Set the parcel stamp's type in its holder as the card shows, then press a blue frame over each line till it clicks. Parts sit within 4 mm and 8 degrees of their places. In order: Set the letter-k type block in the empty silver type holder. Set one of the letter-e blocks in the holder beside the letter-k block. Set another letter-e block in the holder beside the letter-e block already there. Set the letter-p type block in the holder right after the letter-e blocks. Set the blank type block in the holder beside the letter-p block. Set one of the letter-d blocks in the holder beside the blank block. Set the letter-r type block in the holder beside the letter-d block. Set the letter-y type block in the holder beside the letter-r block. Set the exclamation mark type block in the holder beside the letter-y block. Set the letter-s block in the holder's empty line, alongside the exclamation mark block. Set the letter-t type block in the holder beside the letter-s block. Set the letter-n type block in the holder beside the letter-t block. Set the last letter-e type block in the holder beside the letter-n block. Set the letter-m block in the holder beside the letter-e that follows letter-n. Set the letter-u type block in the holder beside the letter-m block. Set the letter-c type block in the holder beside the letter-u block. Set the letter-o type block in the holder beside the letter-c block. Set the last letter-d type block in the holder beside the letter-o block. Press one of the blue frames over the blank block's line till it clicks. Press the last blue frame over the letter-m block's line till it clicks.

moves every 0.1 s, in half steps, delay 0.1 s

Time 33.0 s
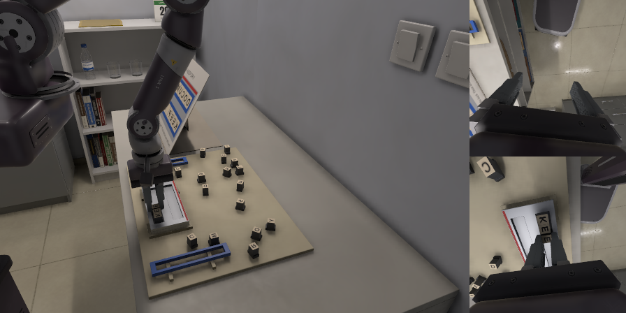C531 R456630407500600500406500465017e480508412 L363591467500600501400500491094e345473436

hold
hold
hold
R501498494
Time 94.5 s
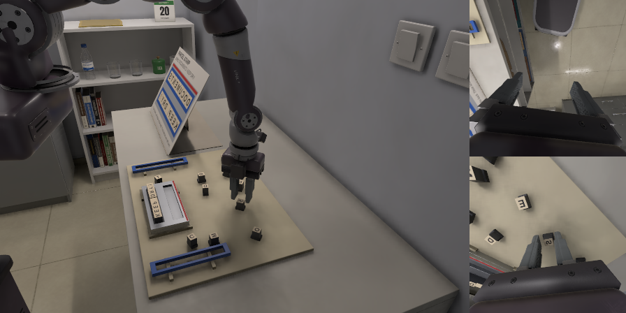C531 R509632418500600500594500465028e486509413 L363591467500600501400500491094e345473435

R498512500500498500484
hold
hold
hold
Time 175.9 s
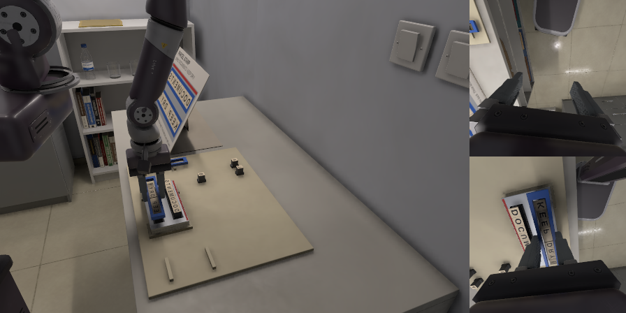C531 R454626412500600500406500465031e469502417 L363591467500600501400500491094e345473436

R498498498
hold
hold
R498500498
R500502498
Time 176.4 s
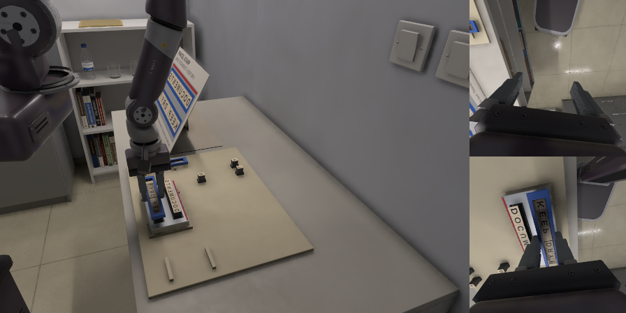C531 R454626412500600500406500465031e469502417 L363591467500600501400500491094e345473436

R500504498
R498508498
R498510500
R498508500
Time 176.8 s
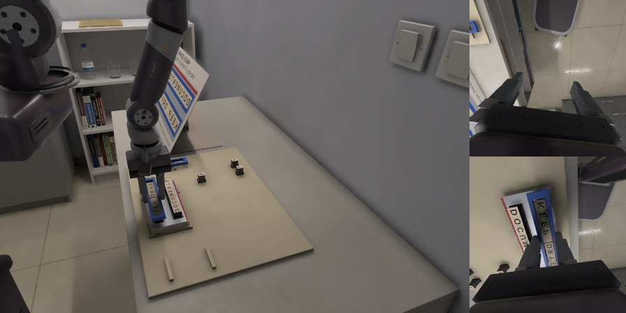C531 R454628412500600500406500465031e470503417 L363591467500600501400500491094e345473436

R498508500
R498510498
R498510498
R498508500
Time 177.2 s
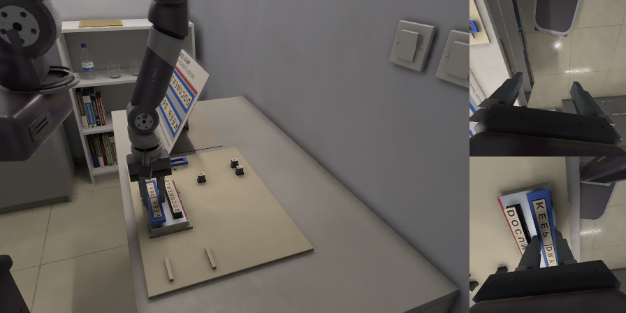C531 R454630412500600499406500465031e470506418 L363591467500600501400500491094e345473436

R498508500
R498508498
R498498498500500500500
hold
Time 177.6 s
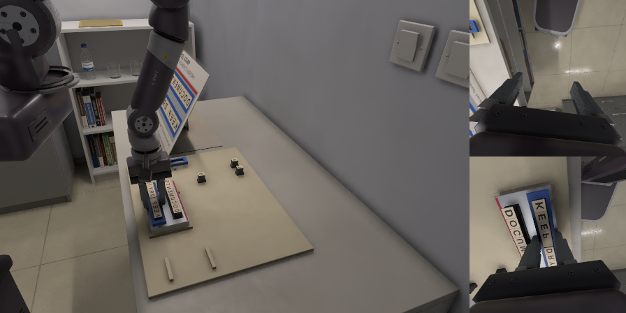C531 R454631412501600499406500465031e470507418 L363591467500600501400500491094e345473436

hold
hold
hold
hold
hold
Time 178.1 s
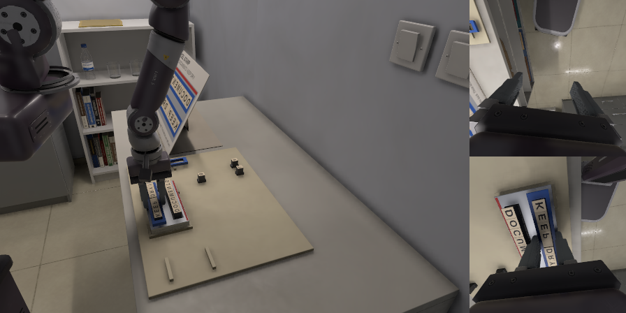C531 R454631412501600499406500465031e470507418 L363591467500600501400500491094e345473436

R498502498
R498504498
R498510498
R498514498
R498518498
R498518498
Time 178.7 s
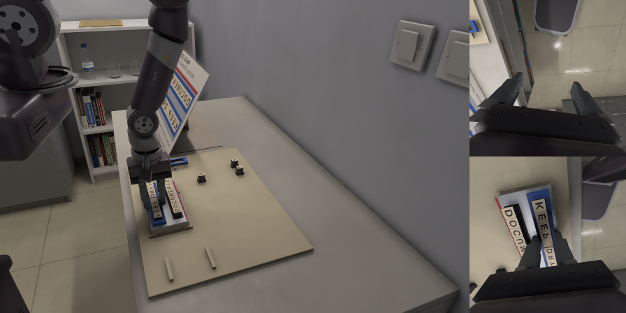C531 R454632412501600499406501465031e470508418 L363591467500600501400500491094e345473436

R498518498
hold
hold
R498508498
R498502498500500500510
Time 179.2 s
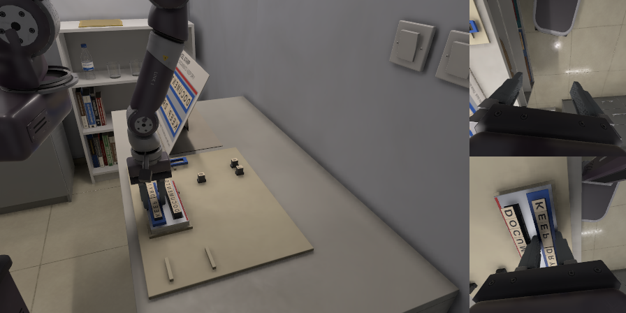C531 R454632412501600499406501465031e470508418 L363591467500600501400500491094e345473436

R498500498500500500504
hold
hold
R496494499
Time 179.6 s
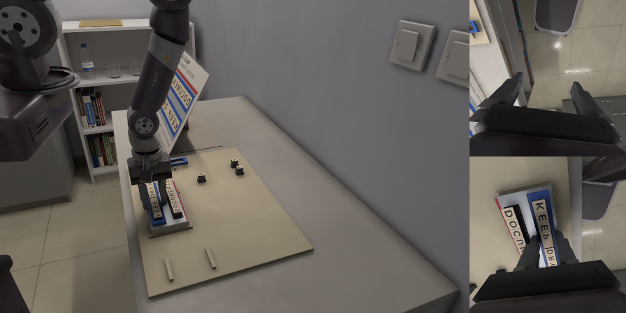C531 R454632412501600499406500465035e470508418 L363591467500600501400500491094e345473436

R498488500
R500482498
R498474498
R498468500
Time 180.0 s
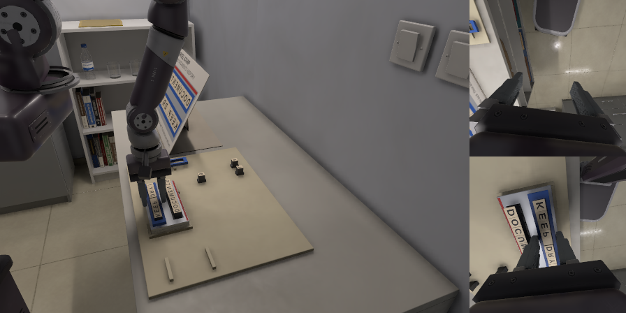C531 R454629412501600499406500465035e470505418 L363591467500600501400500491094e345473436

R497474504500506500500
R497486510500512500511
R497496520500524500500
R496500530500538500500
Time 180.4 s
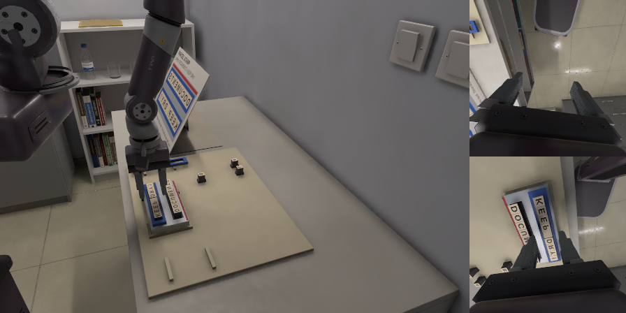C531 R454625413501600499404501472046e468500419 L363590467500600501400500491094e345473436

R493500537500552500500
R491498545500562500500
R491498549502568500500
R493500549502570498500
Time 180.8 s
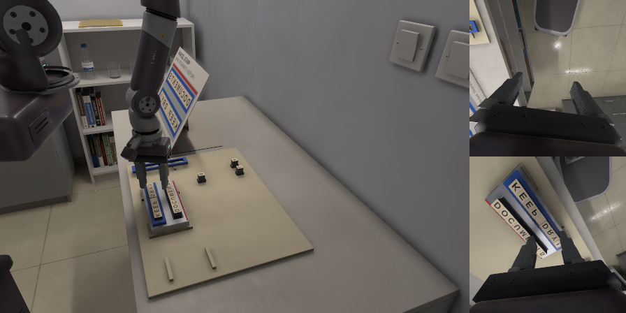C531 R452625424501600499402501521046e462499432 L363591467500600501400500491094e345473436

R493500549502572500500
R492498551502574500500
R493498549500574500500
R493498549502576500500
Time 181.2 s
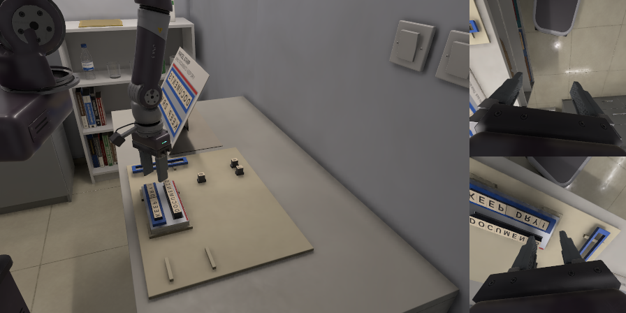C531 R451625434501600499423501564046e456499439 L363591467500600501400500491094e345473436

R492500551502572500500
R492500553502564498500
R491498561502546498500
R490498569502524500500
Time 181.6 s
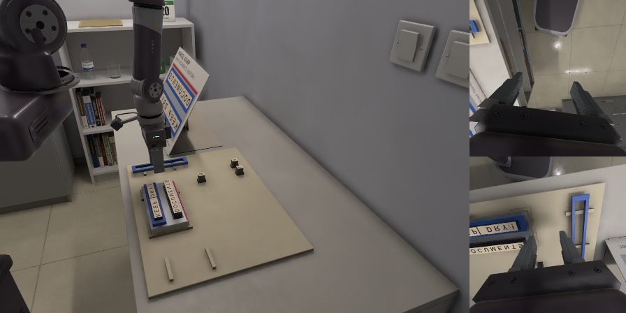C531 R449625449501600499468501595046e448498449 L363591467500600501400500491094e345473436

R492500570500504502500
R491504561500492502500
R494512542502490500500
R499516522
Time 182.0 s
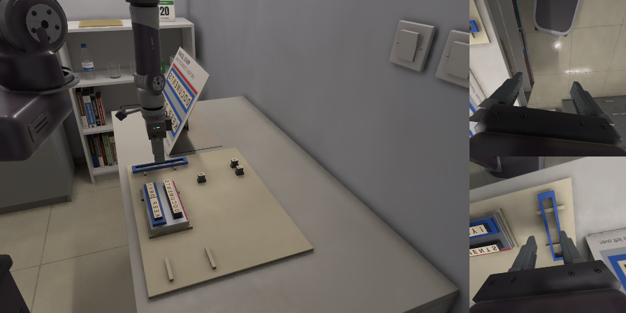C531 R447626461500600499467501595046e444499455 L363591467500600501400500491094e345473436

R501514510
R500508502
hold
R498500498
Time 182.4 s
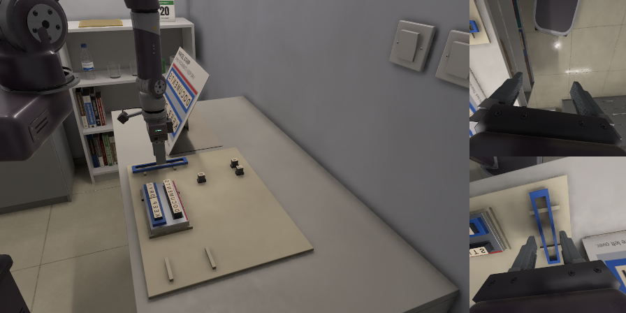C531 R447629463500600500466501594046e444503457 L363591467500600501400500491094e345473436

hold
hold
R498502498500498500500
R498508498
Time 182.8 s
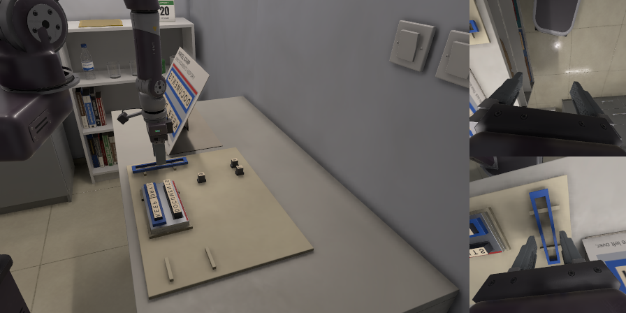C531 R447630463500600500466500594046e443503457 L363591467500600501400500491094e345473436

R496518499
R496522497
R498518498
R498512498500500500473
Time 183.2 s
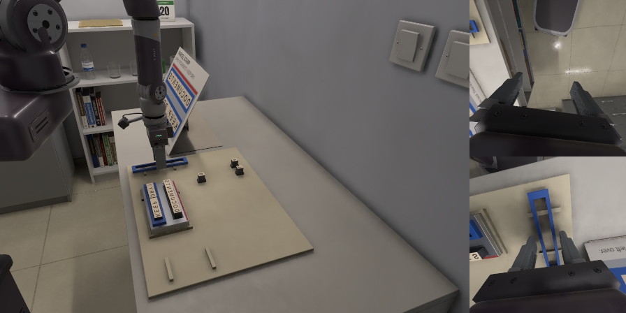C531 R447634463500600499465501594046e444508458 L363591467500600501400500491094e345473436

hold
hold
hold
hold
R498492498
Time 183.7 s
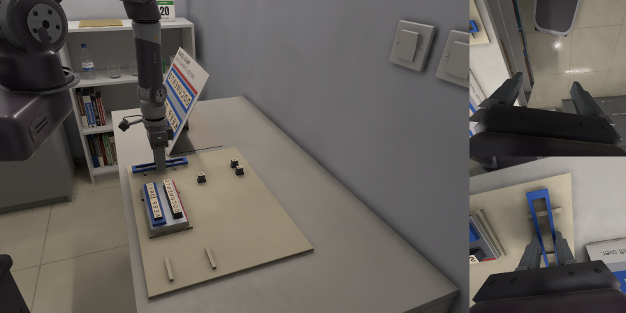C531 R447635463500600499465501594031e444509458 L363591467500600501400500491094e345473436

R498484498
R498472498
R498464498
R499460496
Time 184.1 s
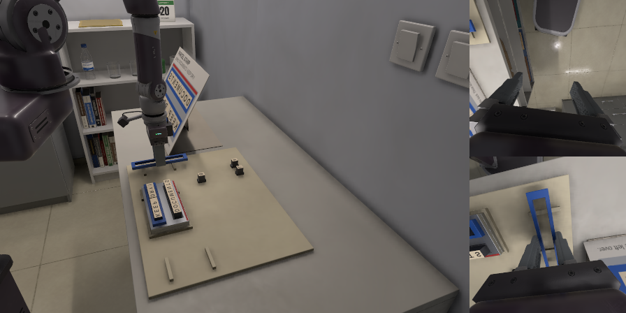C531 R447631463500600500465501594031e443505457 L363591467500600501400500491094e345473436

R501462490500502500500
R507474479500506500500
R511486463500512500500
R518492444500524498500
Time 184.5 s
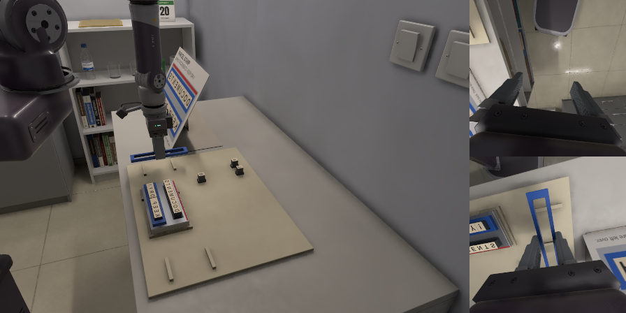C531 R448624460500600500469500595031e444498455 L363591467500600501400500491094e345473436

R522496430500538498500e528496449 Le500500502
R528498417500556500500
R529498409500574500500
R530496407500592498500
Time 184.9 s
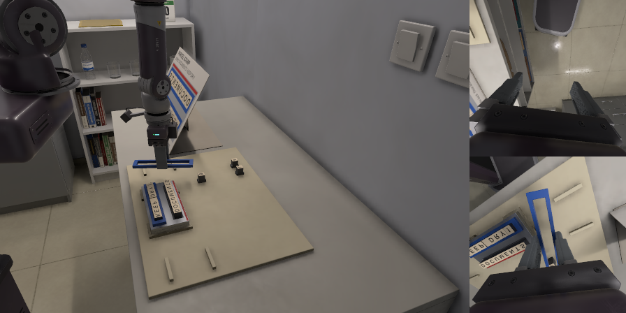C531 R455624444500600500503500600031e450497442 L363591467500600501400500491094e345473436

R530498407498606498500
R529502415498606500500
R525504425498598500500
R519504442498580498500
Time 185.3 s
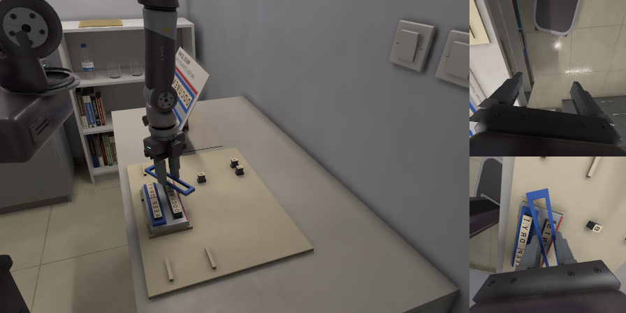C531 R462624425500600500572500570031e459497425 L363591467500600501400500491094e345473436

R512506457498560498500
R506506475498536498500
R502502488500518498500
R501500496500508500500
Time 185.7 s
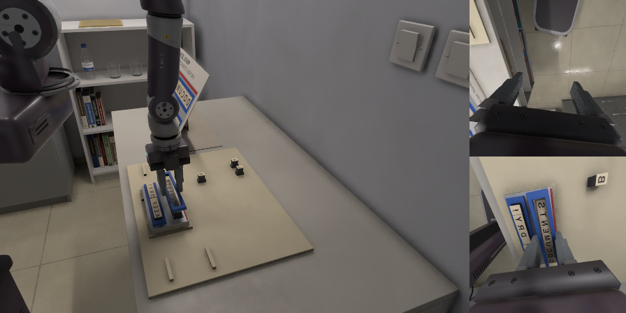C531 R465625417501600500593499537031e462498417 L363591467500600501400500491094e345473436

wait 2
R498498498
hold
R498500498
R496504497
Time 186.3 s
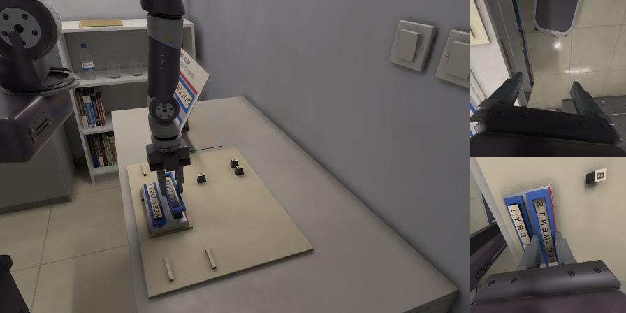C531 R465625416501600499594500535031e463499416 L363591467500600501400500491094e345473436

R496506497
R498508500
R498510500
R498508498
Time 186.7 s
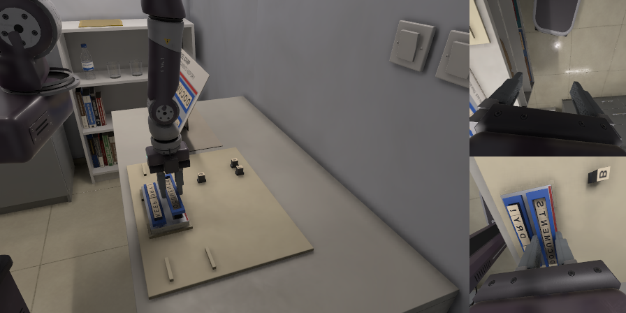C531 R464627416500600499594500535031e463500416 L363591467500600501400500491094e345473436

R498508498
R498510498
R498510500
R498508500
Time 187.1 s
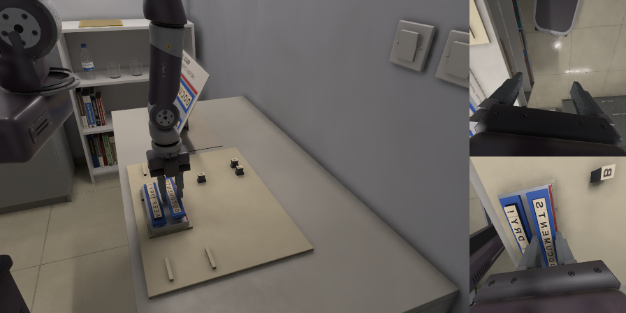C531 R464630416500600499594500535031e464504417 L363591467500600501400500491094e345473436

R498508498
R498508498
hold
hold
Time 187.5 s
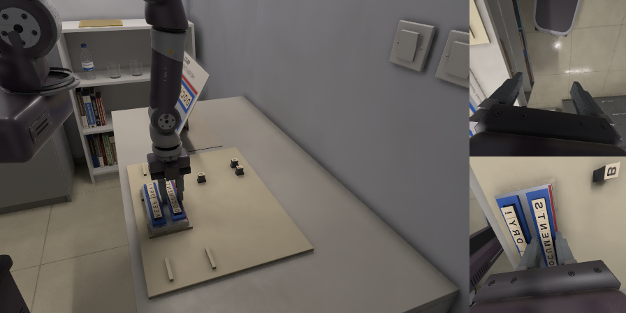C531 R465631416500600500594500535031e465505416 L363591467500600501400500491094e345473436

hold
R498506500
R498510500
R498514500
